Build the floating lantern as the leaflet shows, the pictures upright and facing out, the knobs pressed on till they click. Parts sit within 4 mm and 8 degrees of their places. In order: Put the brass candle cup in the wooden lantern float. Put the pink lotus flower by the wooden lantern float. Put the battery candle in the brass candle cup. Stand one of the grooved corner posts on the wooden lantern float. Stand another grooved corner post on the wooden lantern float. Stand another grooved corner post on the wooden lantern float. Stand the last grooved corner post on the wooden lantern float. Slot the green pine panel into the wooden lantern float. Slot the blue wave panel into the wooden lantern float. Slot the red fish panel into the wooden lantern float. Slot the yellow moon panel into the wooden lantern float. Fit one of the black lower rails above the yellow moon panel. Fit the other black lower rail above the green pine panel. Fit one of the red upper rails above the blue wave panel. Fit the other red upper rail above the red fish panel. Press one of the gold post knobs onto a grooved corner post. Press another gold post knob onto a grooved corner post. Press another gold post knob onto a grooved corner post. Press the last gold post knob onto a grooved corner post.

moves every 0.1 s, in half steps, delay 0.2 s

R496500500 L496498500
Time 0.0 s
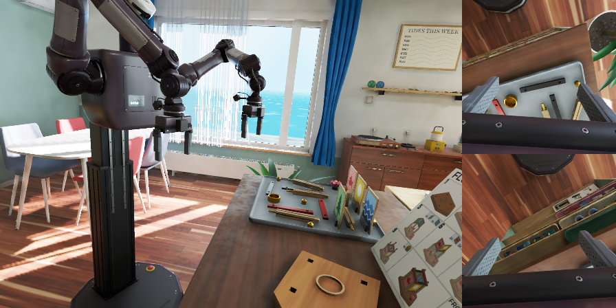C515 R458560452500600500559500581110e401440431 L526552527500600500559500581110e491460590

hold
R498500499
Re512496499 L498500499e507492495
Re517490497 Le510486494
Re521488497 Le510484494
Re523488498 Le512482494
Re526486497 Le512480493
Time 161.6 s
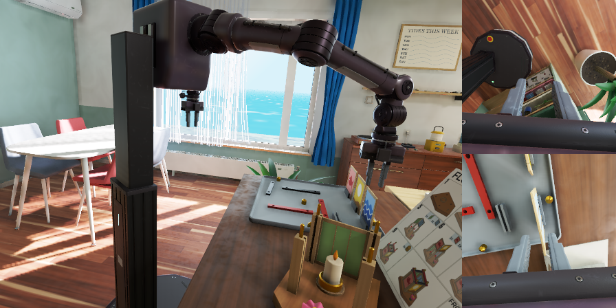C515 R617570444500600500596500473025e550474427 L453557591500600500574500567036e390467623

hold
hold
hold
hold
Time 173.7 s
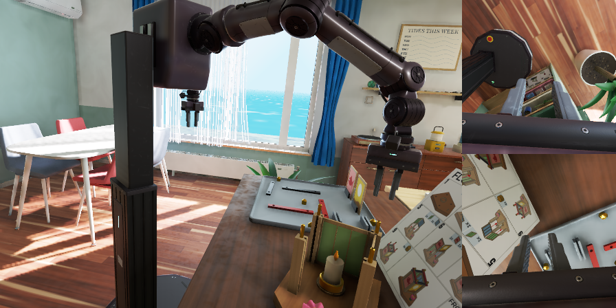C515 R605565411500600500415500553025e538461412 L453557591500600500574500567036e390467623

R547516578498498499500
R530510552
R510504525
R498498504
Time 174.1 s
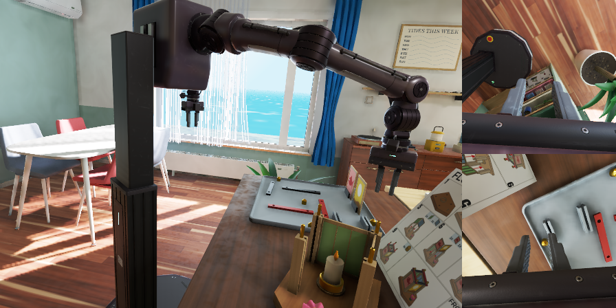C515 R619571433500600500415500552025e550478429 L453557591500600500574500567036e390467623

hold
hold
B501500503
B504502514
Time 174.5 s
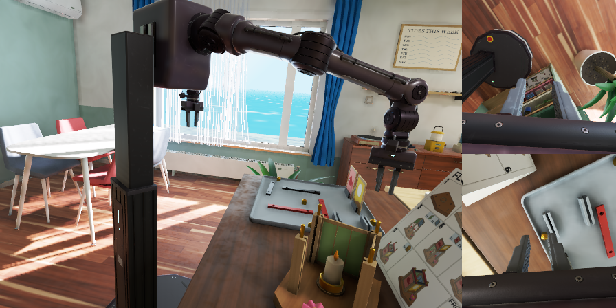C515 R620571434500600500415500552025e550478429 L453557591500600500574500567036e390467623

B508505531
B512508547
B514510557
B516511562
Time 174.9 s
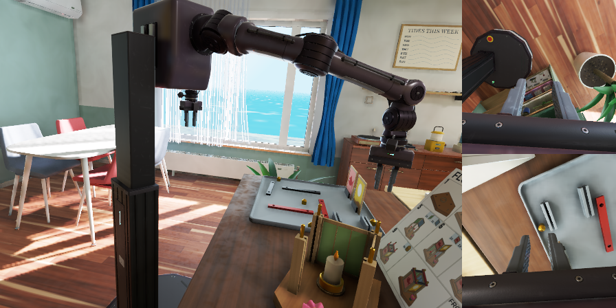C515 R624572444500600500412500548025e554478437 L450556593500600501571500571036e385467622

B516510562
B514509556
B510507544
B506504527
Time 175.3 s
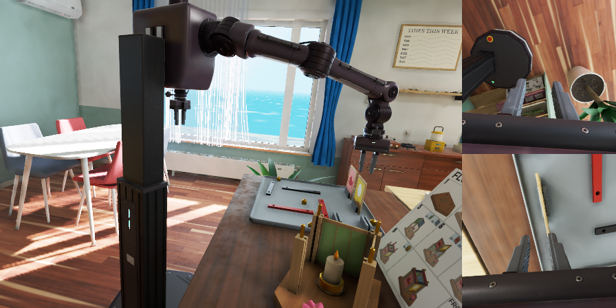C515 R632571489500600500405500531025e565478467 L433557603500600500556500583036e365467618

B502501511
hold
hold
hold
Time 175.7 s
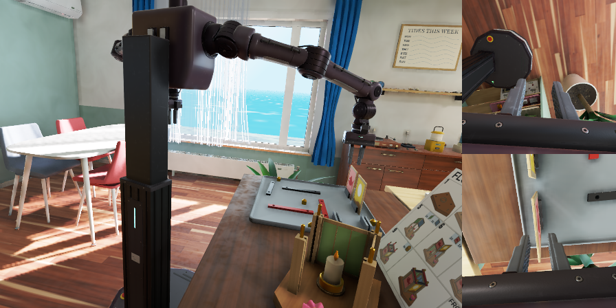C515 R633571510500600499403500522025e568478482 L424557605500600500549500587036e355467615

hold
hold
hold
hold
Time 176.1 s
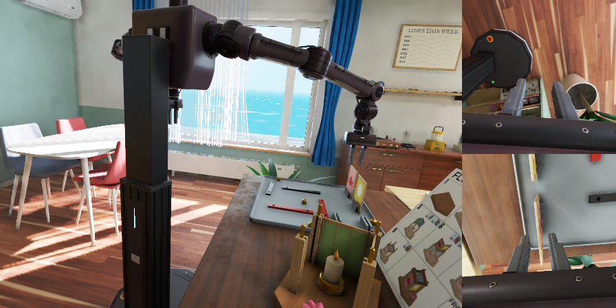C515 R633571509500600500403500523025e568478482 L425557605500600500549500587036e355467615

hold
hold
R497524501
R496550503
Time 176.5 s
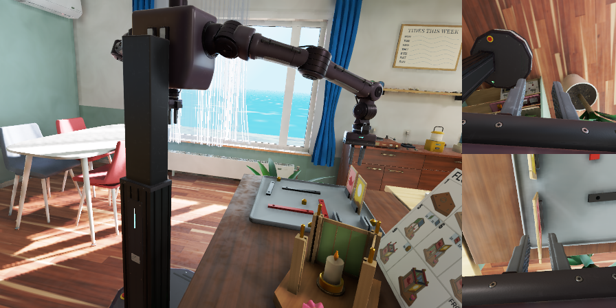C515 R633571509500600500403500522025e568478482 L425557605500600500549500587036e355467615

R496562503
R498562499
R496552498
R496536498
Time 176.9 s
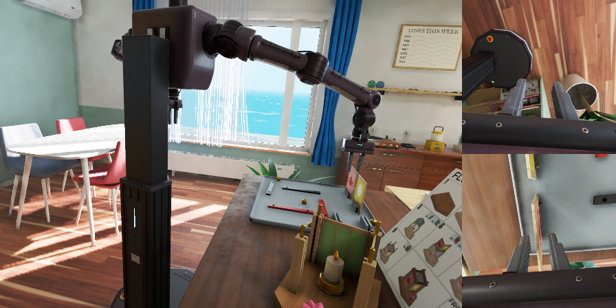C515 R633583510500600500403500522025e568486491 L425557605500600500549500587036e355467615

R496518498
hold
hold
R495496497500500500476
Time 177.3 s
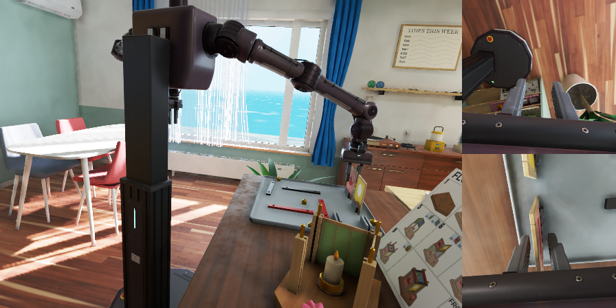C515 R633590510500600500403500522025e567489499 L425557605500600500549500587036e355467615

hold
hold
hold
hold
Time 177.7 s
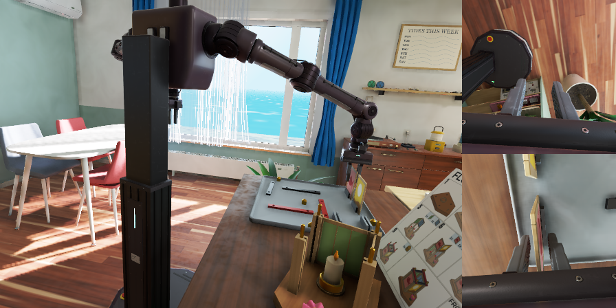C515 R633590510500600500403500522024e567489500 L425557605500600500549500587036e355467615

hold
hold
hold
hold
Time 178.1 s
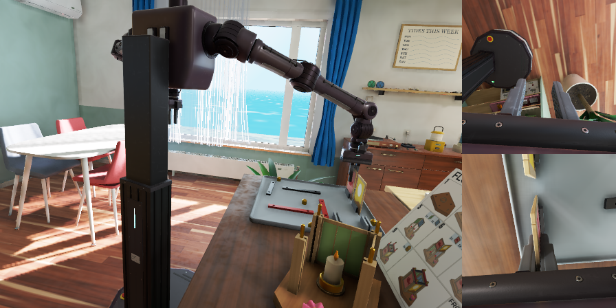C515 R633590510500600500403500522004e567489500 L425557605500600500549500587036e355467615

hold
R496472498
R496442498
R495416496
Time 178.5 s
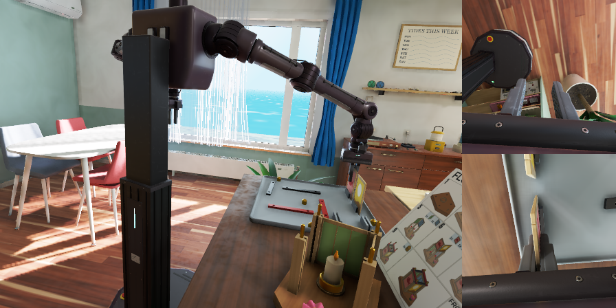C515 R633590510500600500403500522004e567489500 L425557605500600500549500587036e355467615

R493402497
R491398500
R493402501
R496420500
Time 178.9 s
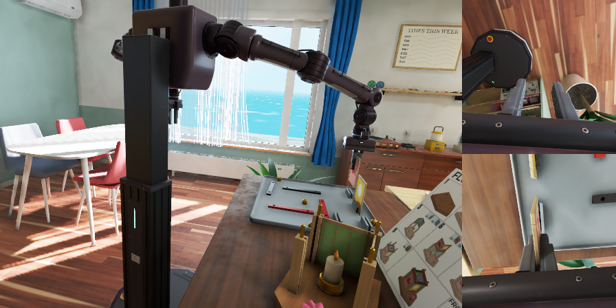C515 R633574509500600500403500522004e568480484 L425556605500600500549500587036e355467615

R496444498
R496470498
hold
hold
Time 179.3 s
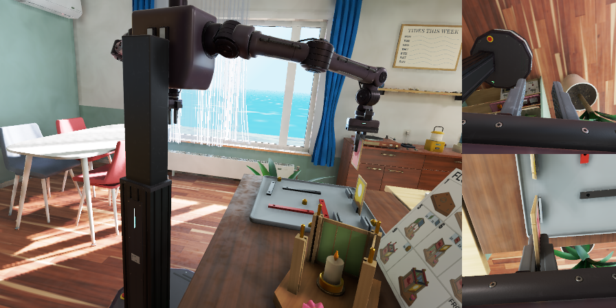C515 R633555510500600500403500522004e568473478 L425557605500600500549500587036e355467615

hold
hold
R496498500
B499500495
B496498482
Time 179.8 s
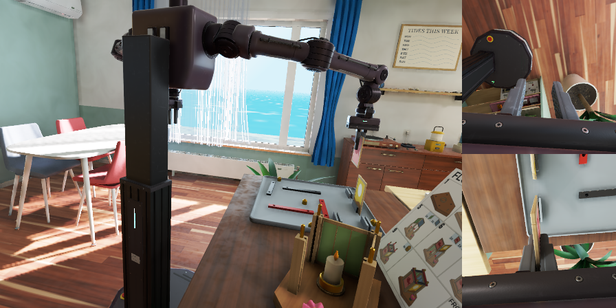C515 R633555509500600500403500522004e568473478 L425557605500600500549500587036e355467615

B491496464
B487495450
B485494442
B485494441
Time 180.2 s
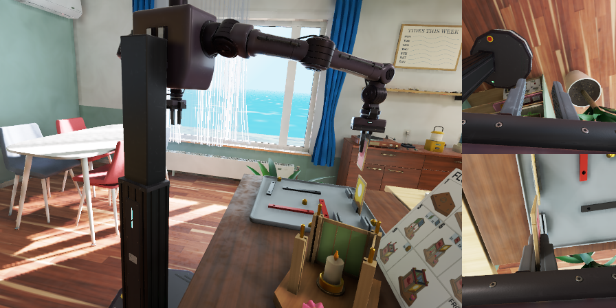C515 R632555493500600499405500530004e566473469 L431557604500600500555500583036e361467617

B487495448
B490497460
B494498478
hold
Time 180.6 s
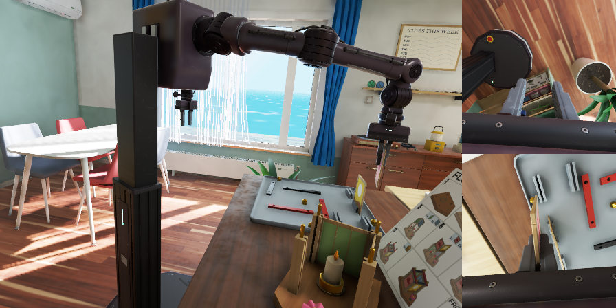C515 R625556452500600501411500546004e556473441 L446556595500600501569500573036e379467622

hold
hold
hold
hold
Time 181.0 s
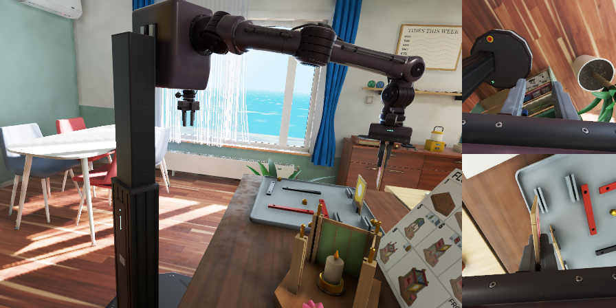C515 R623555449500600500412500547004e553473435 L447557596500600500570500571036e383467623

hold
hold
hold
hold
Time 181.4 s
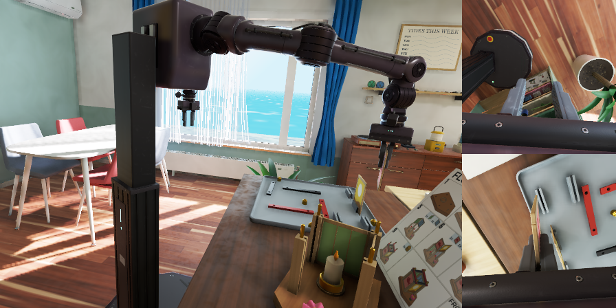C515 R623555447500600500412500548004e553473435 L448556595500600500570500571036e383467623

R473494478
R448488451500502500500
R429480430
R415478424501502498500
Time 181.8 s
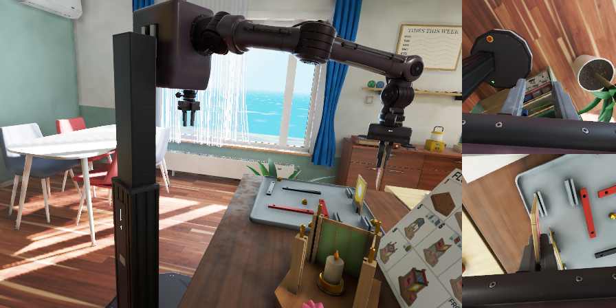C515 R620555445500600499412500548004e551471432 L448557596500600500570500571036e383467623

R408478423
R409480425502504501500e434422457
R412482425
R415482424500504500500
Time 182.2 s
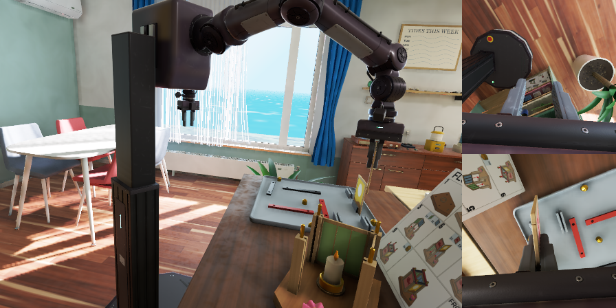C515 R600550426501600500413501550004e533447415 L447557595500600500570500571036e383467623

R414482421499504502500
R414480421
R412480420500504500500
R411482422
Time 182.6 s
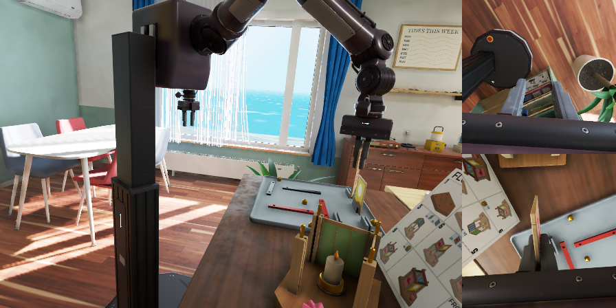C515 R584547411500600500414500552004e522438410 L448557595500600500570500571036e383467623

R413486423500502500500
R416488422500504500500
R415494424
R418498425500502500500
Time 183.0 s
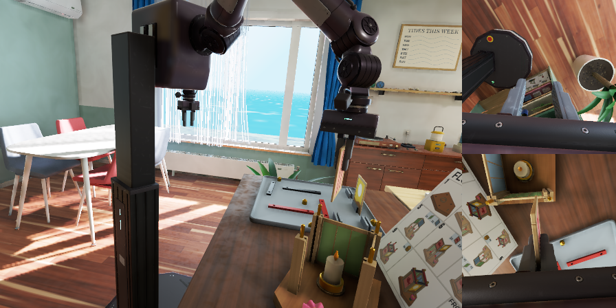C515 R565544393500600500416500554004e507429408 L447557595500600500570500571036e383467623

R434504439e467500495
R454510458
R475510479
R490506493
